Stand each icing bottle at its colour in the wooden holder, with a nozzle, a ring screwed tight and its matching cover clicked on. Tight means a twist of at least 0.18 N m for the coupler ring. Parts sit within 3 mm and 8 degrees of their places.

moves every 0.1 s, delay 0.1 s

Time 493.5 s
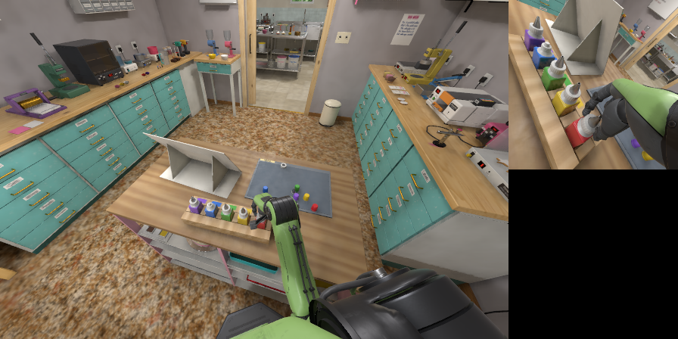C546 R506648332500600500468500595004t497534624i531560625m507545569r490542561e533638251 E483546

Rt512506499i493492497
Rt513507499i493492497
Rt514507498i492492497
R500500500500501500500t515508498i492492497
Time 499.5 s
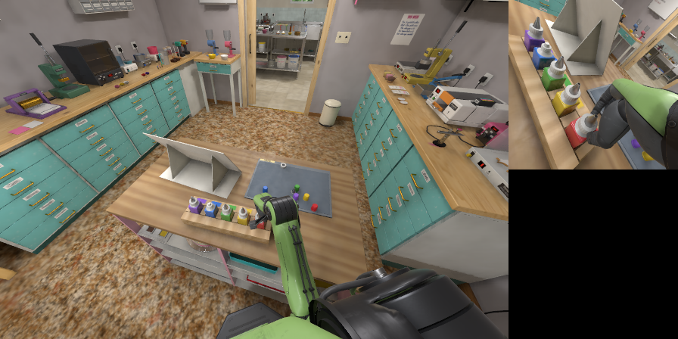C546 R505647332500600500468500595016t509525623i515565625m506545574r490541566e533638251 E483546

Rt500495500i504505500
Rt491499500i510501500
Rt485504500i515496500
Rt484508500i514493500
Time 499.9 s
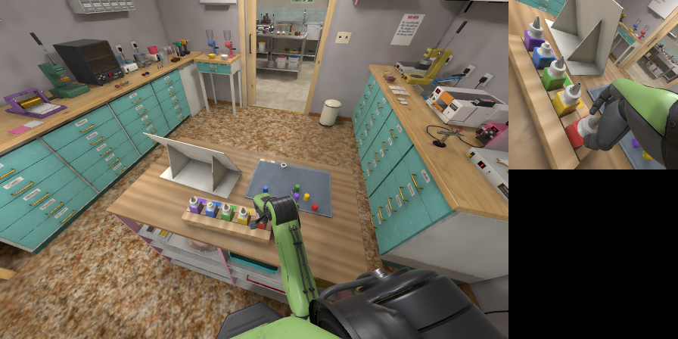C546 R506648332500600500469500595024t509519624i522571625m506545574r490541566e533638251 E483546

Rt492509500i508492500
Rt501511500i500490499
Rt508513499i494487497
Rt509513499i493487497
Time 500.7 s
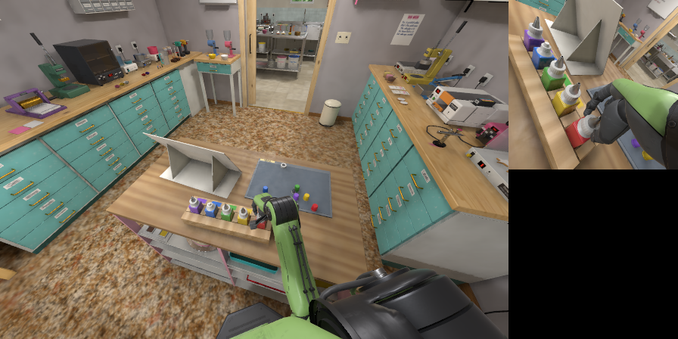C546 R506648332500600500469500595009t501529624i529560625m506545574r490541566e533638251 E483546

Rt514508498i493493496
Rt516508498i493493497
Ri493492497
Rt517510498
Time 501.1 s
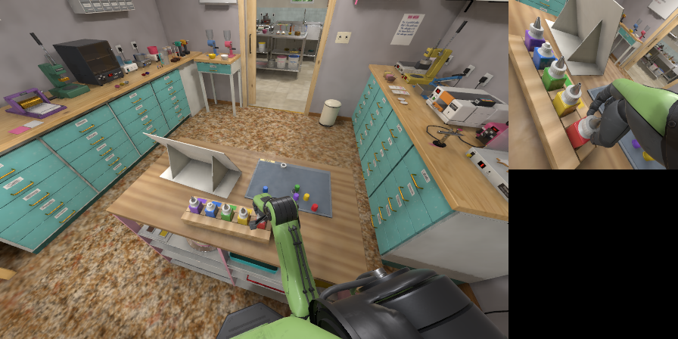C546 R505648332500600500468500595013t501526623i522563624m506545574r490541566e533638250 E483546

Ri496491497
Rt510506499i498495498
Rt509498501i498503500
Rt507492501i500508501
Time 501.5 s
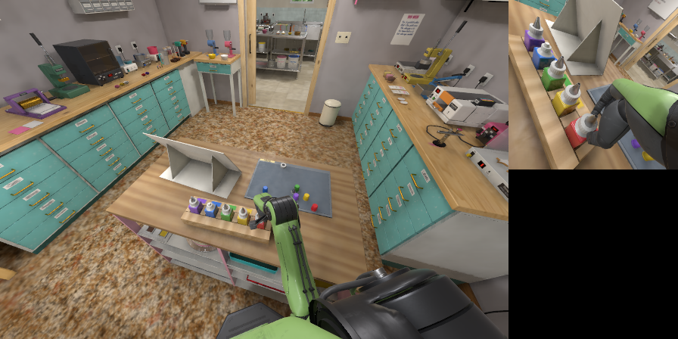C546 R505647332500600500468500595014t508526623i515564624m506545574r490541566e533638251 E483546

hold
Ri500505500
hold
hold
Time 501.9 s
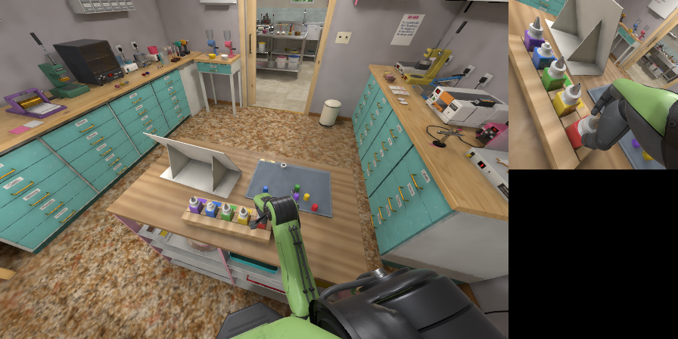C546 R506648332500600500469500595025t515518624i516571625m506545574r490541566e533638251 E483546

hold
Rt500501500m500499500
Rt500502500i500502500r500499500
Ri500502501m500499500
R500494500
R500484500
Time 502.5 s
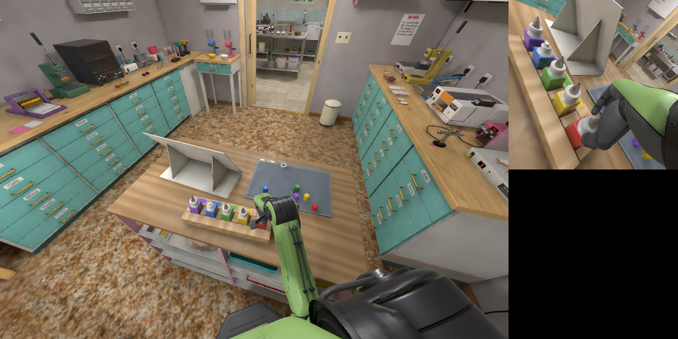C546 R506648332500600500469500595025t515519624i515573625m506544574r490540566e533638251 E483546

R500477500
R500474500
R500476500500499499500
R500480500
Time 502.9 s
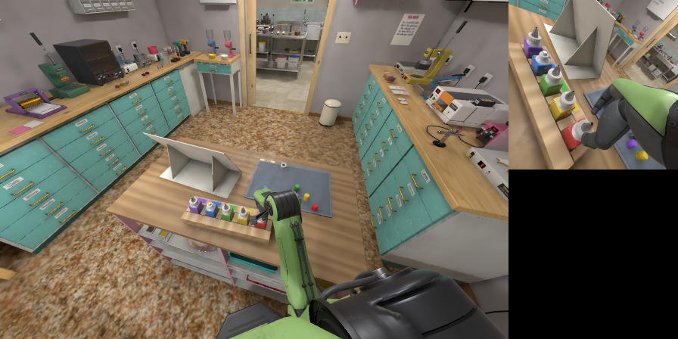C546 R506639332500600500469500595024t515520624i515574626m506544574r490540566e532637256 E483546

R500486500
hold
hold
R499500500
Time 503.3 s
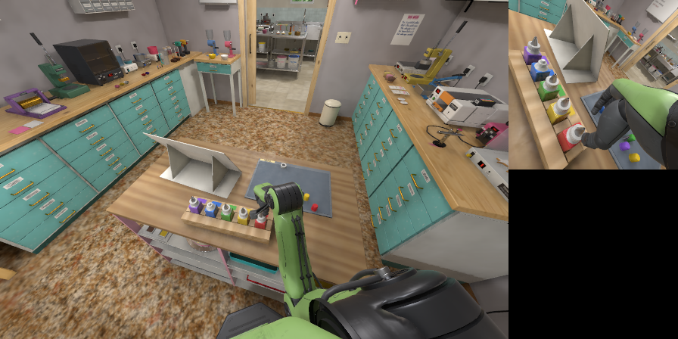C546 R506633332500600500468500595024t515520624i515574626m506544574r490540566e530636261 E483546

hold
Rt500499501i500501500m500499501
R500500500t500492502i501508501m499500512
Rt500483502i504521501m498513534
Rt500478500i506524500m499544547
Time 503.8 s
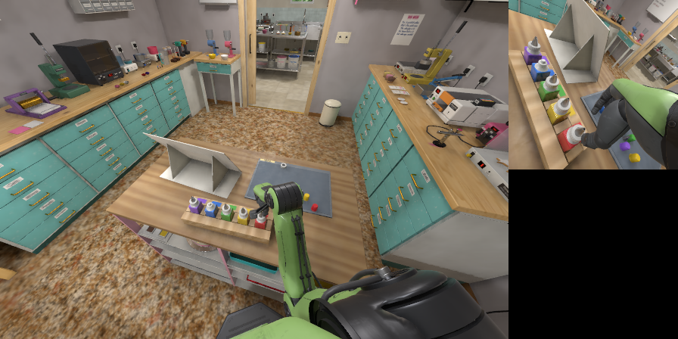C546 R506633332500600500468500595027t515518625i516576626m506543577r490540566e530636261 E483546

Rt500479498i506523497m500558538
Rt500486498i505513497m502550517
Rt500490497m502524502
Rm501509499
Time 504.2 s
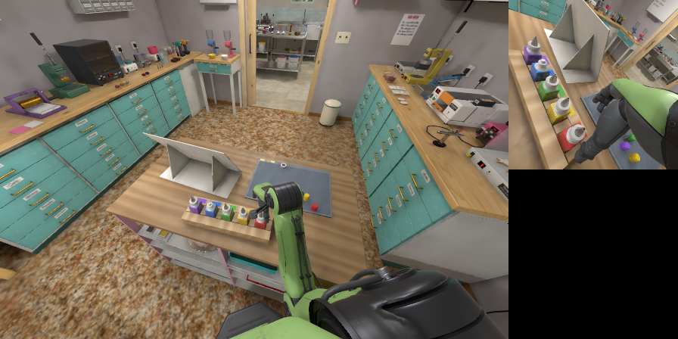C546 R506633332500600500468500595093t515493624i522604625m505597626r490540566e530636261 E483546

hold
Rt500499500
hold
hold
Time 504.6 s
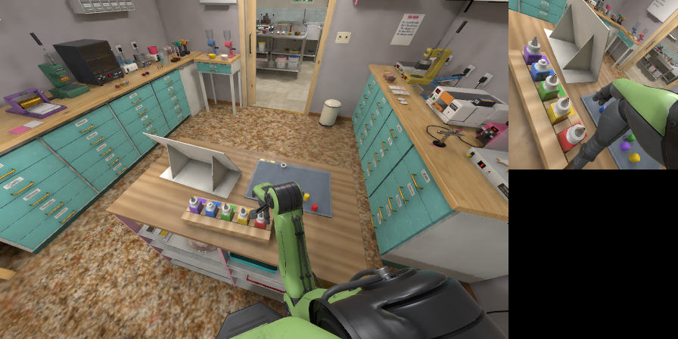C546 R506633332500600500468500595096t515488623i524606624m507606625r490540566e530636261 E483546

hold
R512500504500508500500t500510501i500488501m500492500
R525501509500515500500t500512501i500484501m500488500
R532502512500518500500t500514501i500486501m500488500
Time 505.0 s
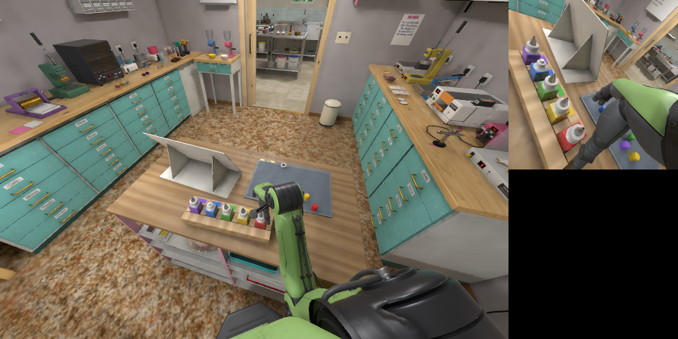C546 R508633333500600500472500596096t515489623i524603625m506605625r490540566e533636262 E483546

R533504512500519500500i500488500m500488500
R533508512500519500500i500488500m500488500
R533512512500518500500t500502499i500489500m500488500
R534514512500518500500t500502498i500488500m500488500
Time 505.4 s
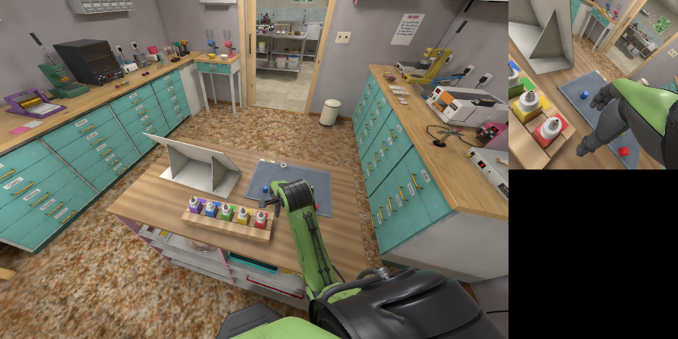C546 R521635337499600500498500600067t515504626i524584625m506588625r490540566e547635264 E483546

R536516512500518500500t500509499i500495500m500488500
R536516513500518499500t500510500i500495500m500495500
R536515513500518499500t500512500m500496500
R536516513500518500500t500501500
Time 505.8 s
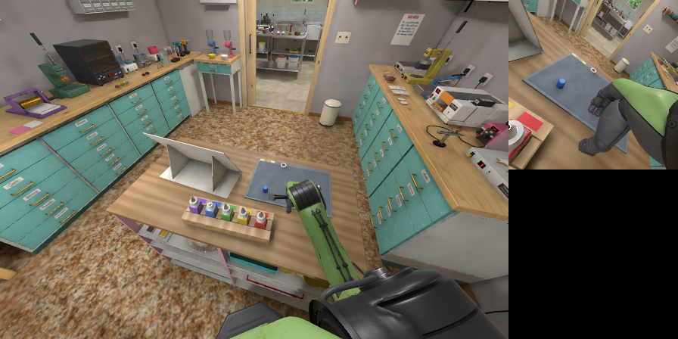C546 R535642343500600499525501597049t515511624i524574626m506574625r490540566e562632265 E483546

R537517512501518500500t500504499i500496499m500495499r500500499
R538518513501518500500t500503500i500499500m500499500r500500499
R538519513500518500500t500505500r500500499
R537520513500517499500t500505500i500502500r500500501
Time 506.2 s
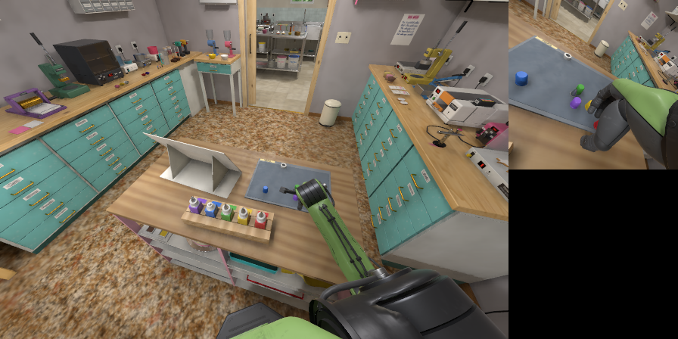C546 R551649348499600500550500587039t515516624i524570625m506571625r490540566e573627265 E483546

R535519513500516499500i500499500m500499500r500500501
R530516510500513500500i500501500m500501500
R523512507501510500500m500501500
R514507504i500501500m500501500
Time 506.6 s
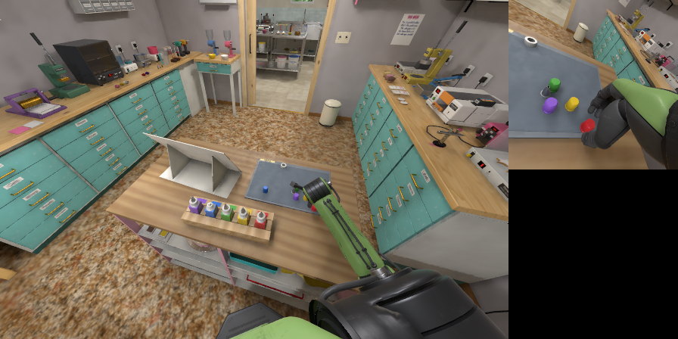C546 R565657353500600500568501573036t516521624i524571625m506572625r490540566e578624267 E483546

R506502501500502499500
hold
R500499500500500500500
R500501500500499500500
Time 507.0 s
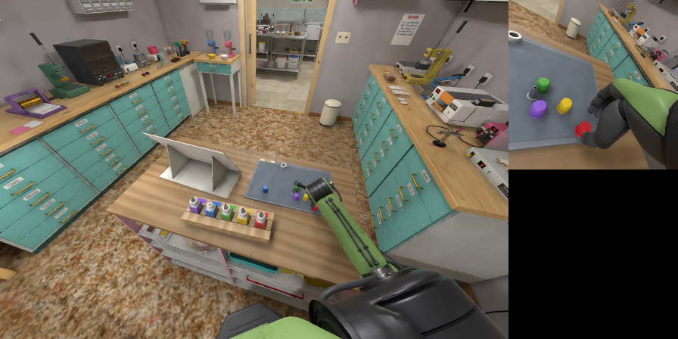C546 R569659354500600500572500569036t516521624i524572625m506573625r490540566e579623268 E483546

R501509499500497500500
R502518499500495500500
R501520499500494500500
R501517500500495500500
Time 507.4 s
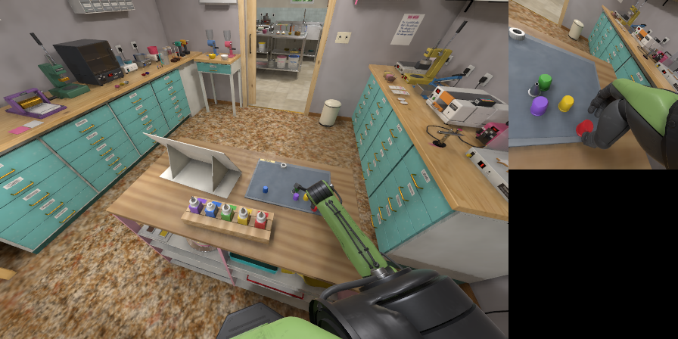C546 R569663354500600500569500572036t515521624i524572625m506573625r490540566e579624266 E483546

R500509500
hold
R499500500
hold
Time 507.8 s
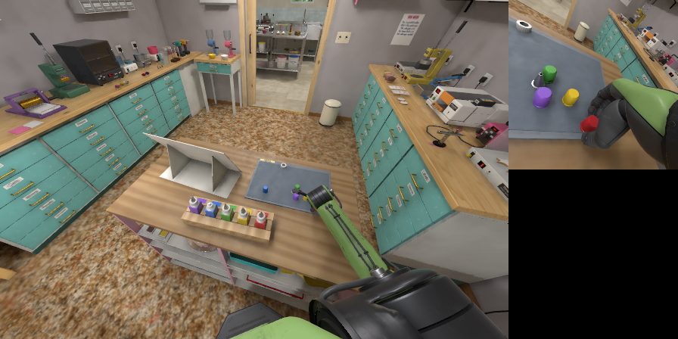C546 R569668354500600500566500575036t515521624i524572625m506573625r490540566e579624265 E483546

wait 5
Rt500504500i500495500m500495500
hold
Ri500495500m500495500
Rt499503500i500495500m500495500
Rt499503500i500495500m500495500
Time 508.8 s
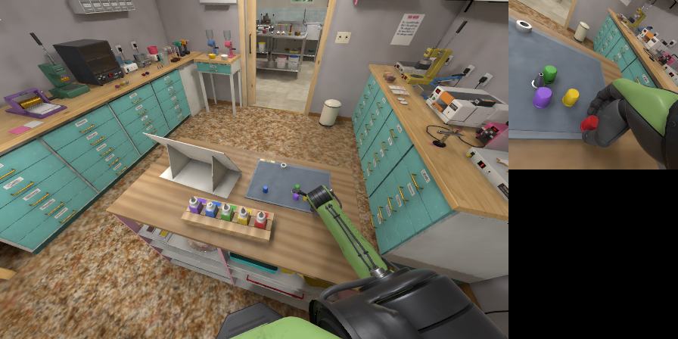C546 R569668354500600500566500575028t516525624i524568625m506568625r490540566e579624265 E483546

Rt500503500i500495500m500495500
Rt500504500i500495500m500495500
Ri500495500m500495500
Rt500499500i500494500m500500499
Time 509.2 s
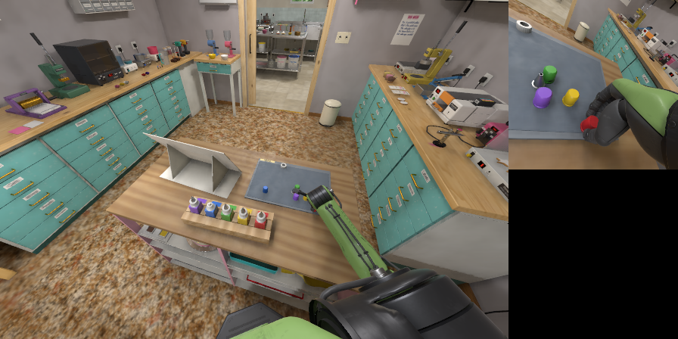C546 R569668354500600500566500575020t515527624i524562626m506563626r490540566e579624265 E483546

Rt500505499i499498499m500497499r500500499
Rt501514496i499496498m499494497r500500497
Rt502520494i498495497m499492497
Rt502515496i499495498m500493497r500500497
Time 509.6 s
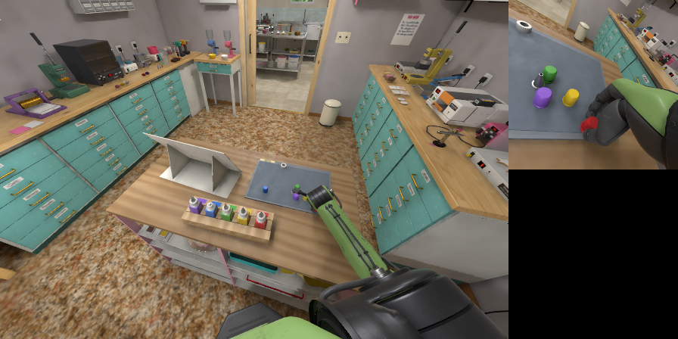C546 R569668354500600500566500575018t515528624i524560625m506562625r490540565e579624265 E483546

Ri499493498m500492497r500500497
hold
Rt500515496r500500497
Rr500500497
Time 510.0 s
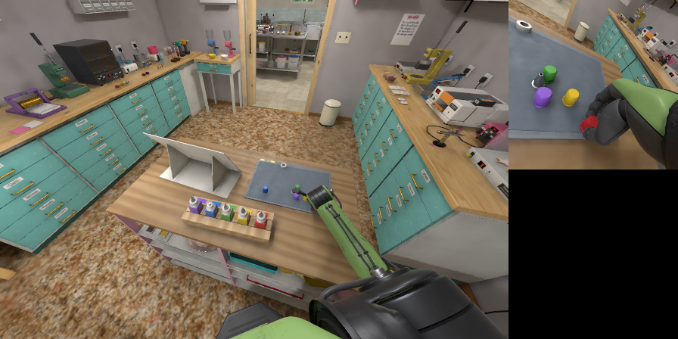C546 R569668354500600500566500575017t516529624i524560625m506561625r490540561e579624265 E483546

R499494500500501500500m500491497
R499484500500505500500t501516495i499493497r500501497
R496473499500506500500i499492497m499491496
R489465497500504500500t501517495
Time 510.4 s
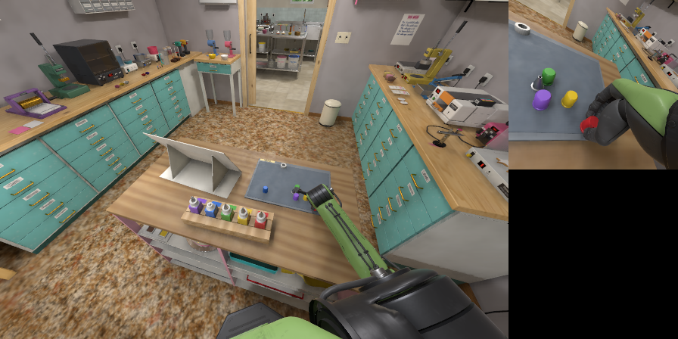C546 R569665354500600500568500573017t515529624i524560625m507562626r490540558e579624266 E483546

R478466492500496500500m499490496r500501499
R465471488500486500500t502519494i498492497m500490495
R457477485500480500500r500502499
R455479484500477500500m500489495
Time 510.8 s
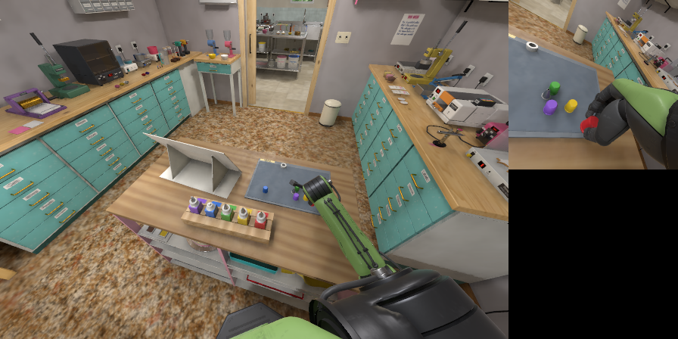C546 R560651351500600500564500577016t515529624i524559625m506561625r490542556e577624267 E483546

R454479485499477500500t501520494
R454479485499477500500
R453479485500477500500
R454479484500477500500
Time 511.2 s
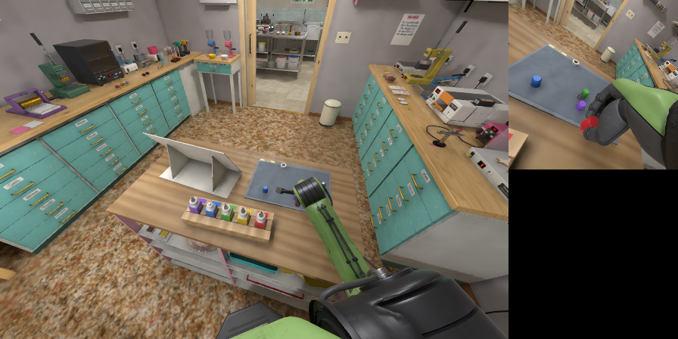C546 R542642344500600500535500594016t515529624i524559625m507561625r490543556e567630266 E483546

R454479484500476500500
R453481485500475500500
R454486485499476500500
R458494486499478500500
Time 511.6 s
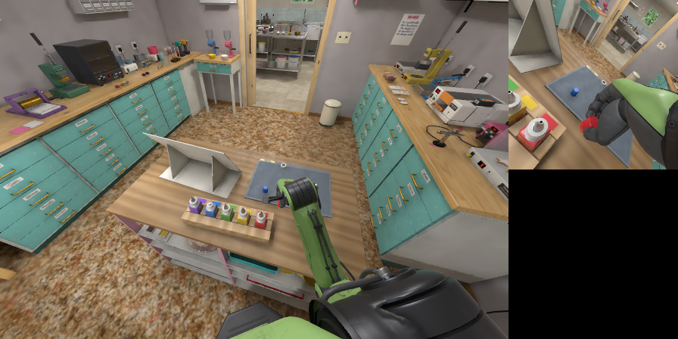C546 R522633338500600501500499600016t515529624i524559625m507561625r490543556e549634266 E483546

R464500488500480501500
R471503490500484501500
R480503493500489500500
R490502497
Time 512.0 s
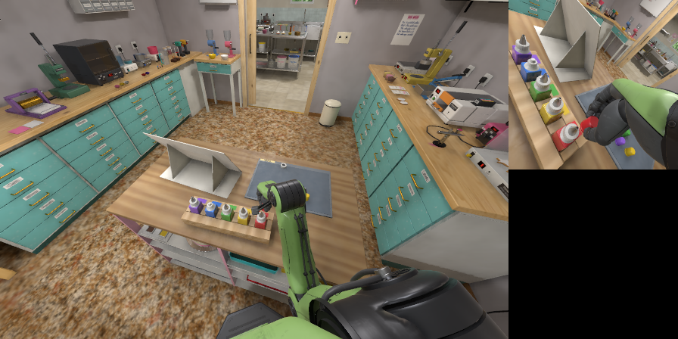C546 R507632333500600500472500596016t515529624i524559625m507561625r490543556e532636263 E483546

hold
hold
hold
R500500499500500500500
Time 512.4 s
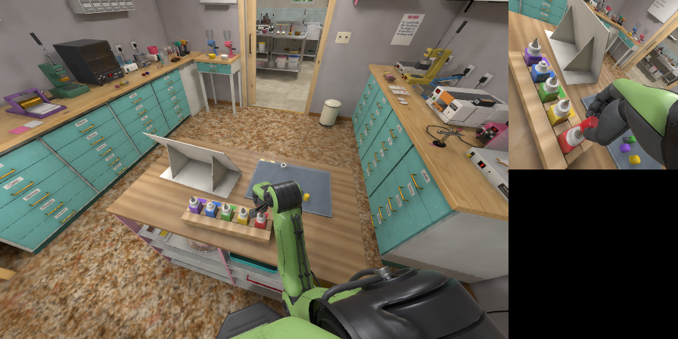C546 R505632333500600500467500594016t515529624i524559625m507561625r490543556e529636262 E483546

R500501499
R500506499
R501512499
R501514500500501500500
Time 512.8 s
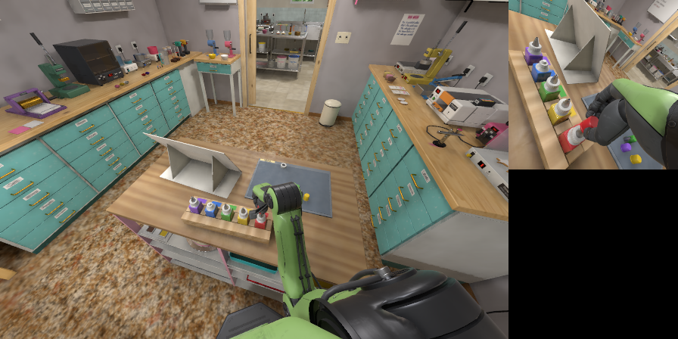C546 R505634332500600500467500594016t515529624i524559625m507561625r490543556e530636261 E483546

R500512500
R500507500
hold
hold
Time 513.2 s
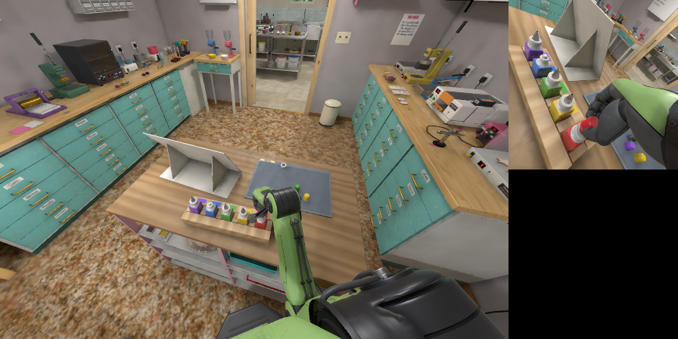C546 R505638332500600500468500595016t515529624i524559625m507561625r490543556e531637257 E483546

hold
R500501500
R500504500
R500505500
R500505500
R500505500
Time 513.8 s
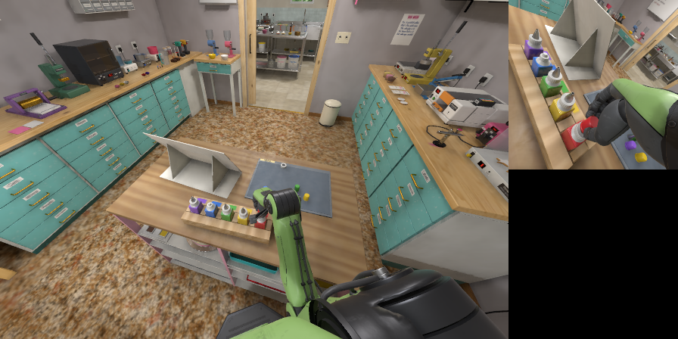C546 R505640332500600500468500595016t515529624i524559625m507561625r490543556e531637256 E483546

R500506500
R500507500
R500509500
R500510500
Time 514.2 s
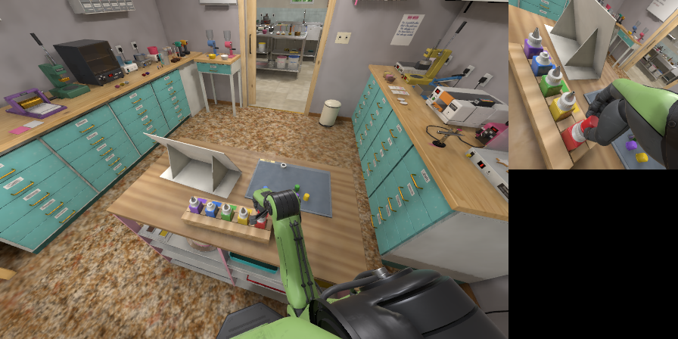C546 R505641333500600501468499595016t515529624i524559625m507561625r490543556e532637255 E483546

R500511499
R500511499
hold
R500506500t502520494i499494498
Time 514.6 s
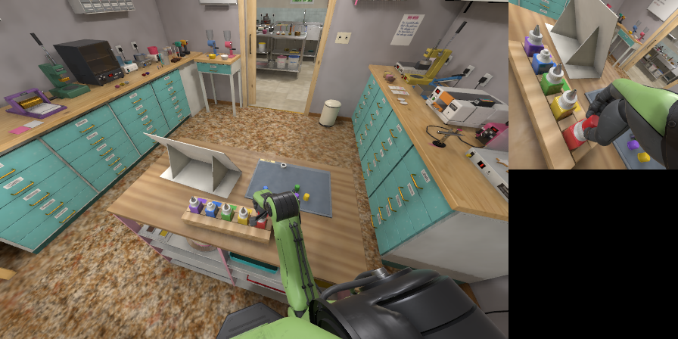C546 R505643333500600501468499595016t515529624i524558624m507561625r490543556e532637254 E483546

hold
hold
R500505500t501510497i499497499m499494498
Rt499500500i499500500m500499500
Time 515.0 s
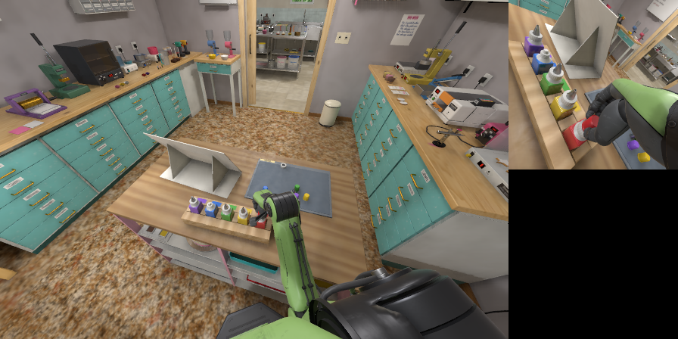C546 R505643333500600501468499595016t515529624i524558624m507561625r490543556e532637254 E483546

R500504500t500498500i500502500m500501500
R500501500t500498500i500503500m501503500
R500486500t500497500i500504500m500504500
R502472501500501500500t500493500i500510501m500509500r500499502
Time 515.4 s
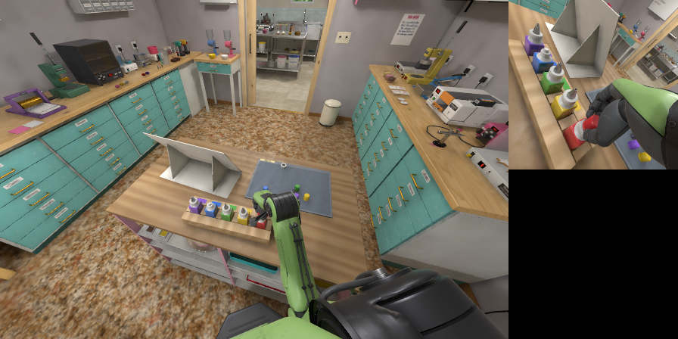C546 R505643332500600500468500595021t515526624i524561624m507563625r490543556e532637253 E483546

R511471507500507500500t500494500i500510501r500499505
R521479514499513500500t500497500r500499505
R529490519500517500500i500504500r500499505
R532500521500519500500r500499505
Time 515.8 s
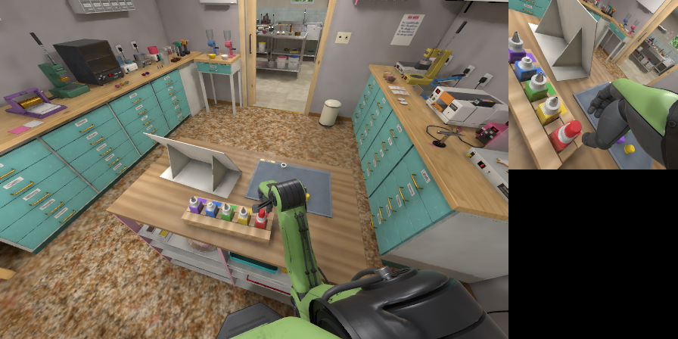C546 R511632336500600500480500598036t515521624i524571625m507572625r490542560e535636264 E483546

R533510521500519500500r500499504
R534516521500519500500r500499503
R536520522500519499500r500499502
R538522524500518499500
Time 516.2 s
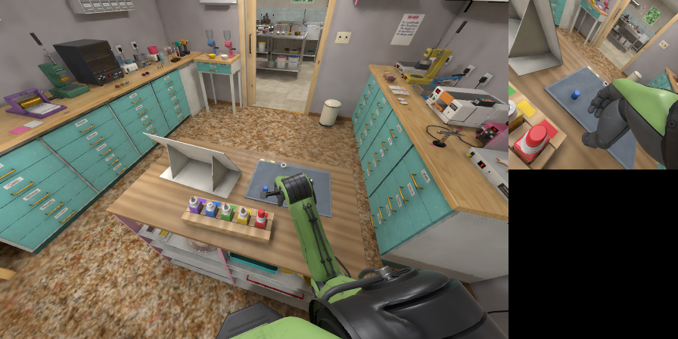C546 R525637345500600500508500600036t515521624i524572625m507572625r490541565e550634269 E483546

R540524525501518500500
R541524526501519500500
R542524526500518500500
R542524526500517499500
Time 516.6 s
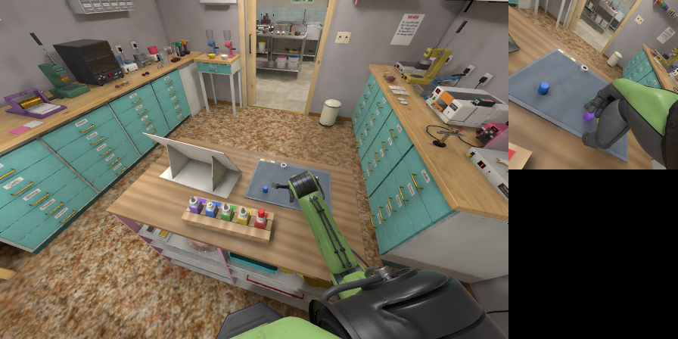C546 R542647355499600500535501594036t515521624i524572625m507572625r490540566e562630271 E483546

R540523525501515499500
R536521523501513500500
R530516518501510500500
R523512513500507500500
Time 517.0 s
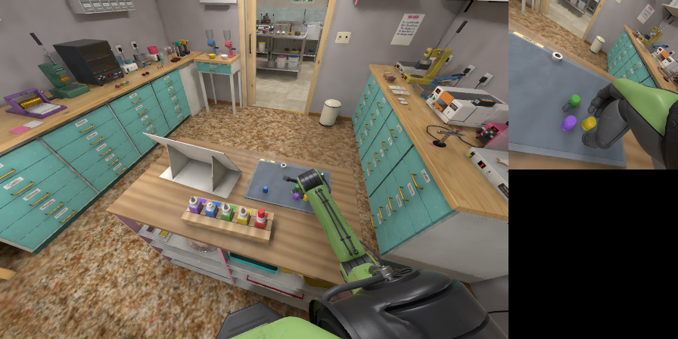C546 R558657365500600500554501584036t515521624i524572625m507572625r490540566e569626275 E483546

R513506507
R504501502501501500500
hold
hold
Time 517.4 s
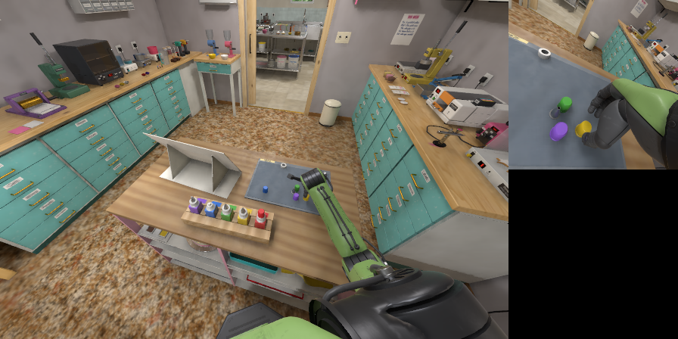C546 R562659368500600500558500581036t515521624i524572625m507572625r490540566e570624277 E483546

R500500500
hold
R501505501499499500500
R502515501499498500500
R502520501500497500500
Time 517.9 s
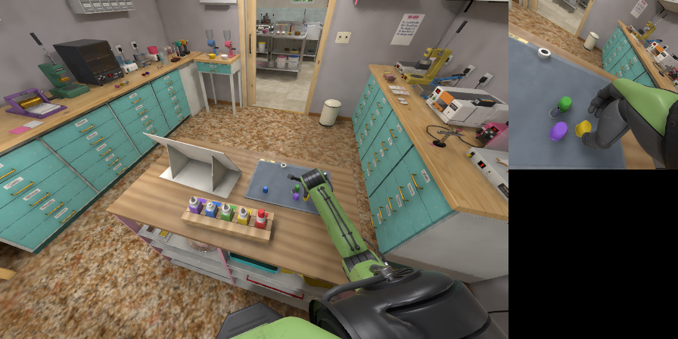C546 R563660368500600500558500582036t515521624i524572625m507572625r490540566e571624277 E483546

R501519500500496500500
R500513500
hold
R500501500
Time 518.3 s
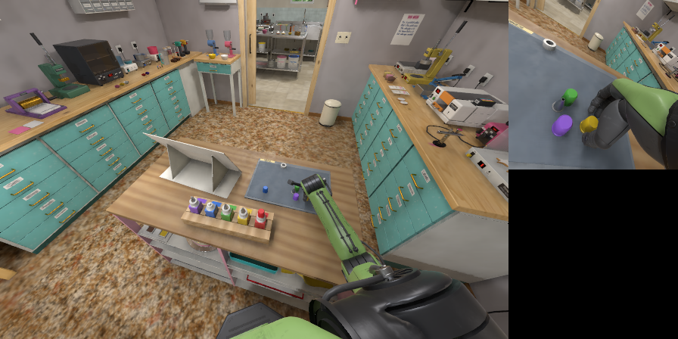C546 R563667368500600499554500584036t515521624i524572625m507572625r490540566e570625276 E483546

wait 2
Rt500505500i500495500m500496500
hold
Rm500496500
Rt500504500i500495500m500496500
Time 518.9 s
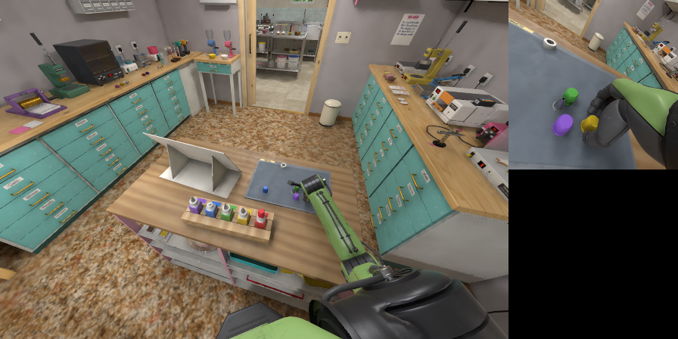C546 R563668368500600500554500584030t515524624i524569625m507569625r490540566e570625276 E483546

Rm500496500
Rt500504500i500495500m500496500
Rt500504500i500495500m500496500
Rt500501500i500495500m500498500
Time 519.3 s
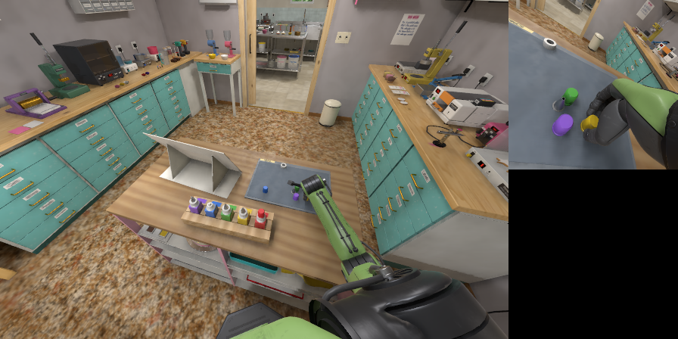C546 R563668368500600500554500584022t515528624i524564625m507565625r490540566e570625276 E483546

Ri500499500m499500500
Rt501508498i499497499m499497499r500500499
Rt502516495i499495497m499494497r500500497
Rt501512497i499496498m500495498
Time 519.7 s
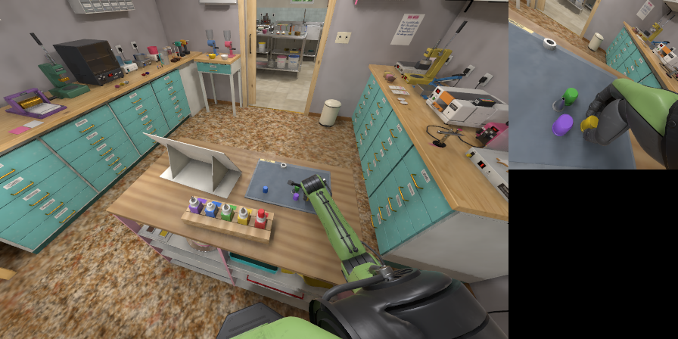C546 R563668368500600500554500584020t515528624i524562626m506564625r490540566e570625276 E483546

Rt501512497i499495498m500494498r500500497
Ri499494499r500500497
Rt501513496i499493498m500493497
Rr500500497
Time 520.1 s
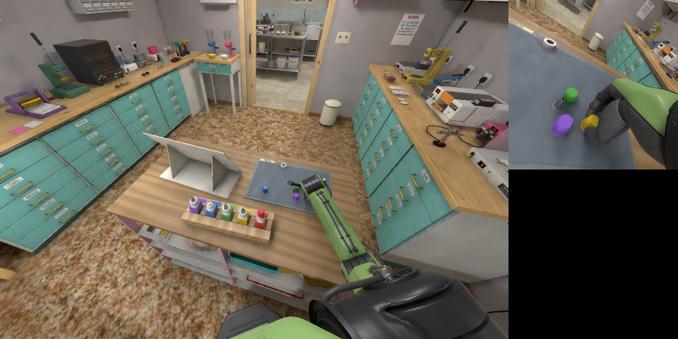C546 R563668368500600500554500584017t515530624i524562625m506564625r490540562e570625276 E483546

Rt501514496i498492498m500492497r500500497
R500494500500501500500
R500482500500503500500t501515496r500501498
R495471497501503500500r500501498
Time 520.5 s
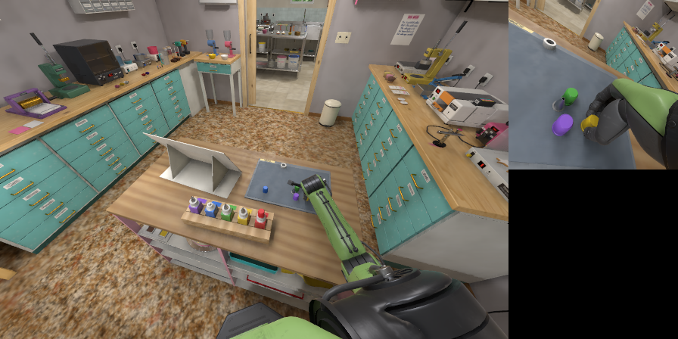C546 R563667368500600499555500584017t515530624i523561625m506563625r490540559e570625276 E483546

R487465492
R477466484500497500500
R466470478499490500500t501517495i499491497m500491497r500501499
R460476473499485500500t501519494
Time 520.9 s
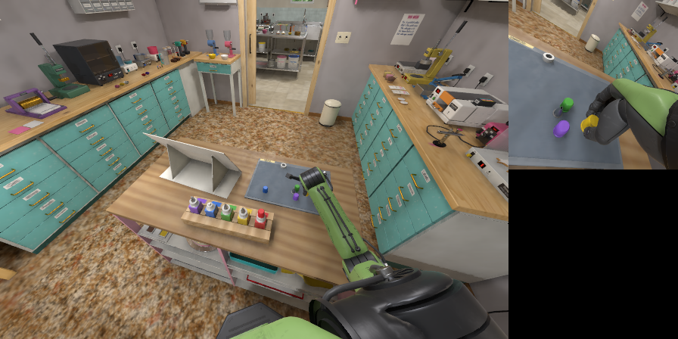C546 R558654365500600501555499583017t515530624i523561626m506563625r490541557e570625276 E483546

R458478472500483500500m500490496r500502499
R458479473500482500500
R459479474499481500500
R460480474499481500500
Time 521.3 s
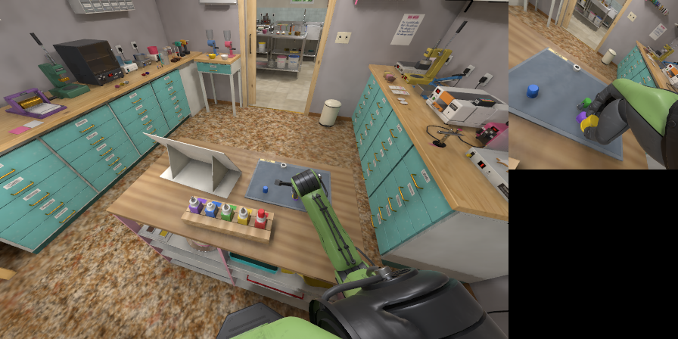C546 R542643354500600501534499594017t515531624i524561625m507563625r490543556e564629272 E483546

R461481475499481500500
R463482476499481500500
R465482478500482500500
R468486480500483501500
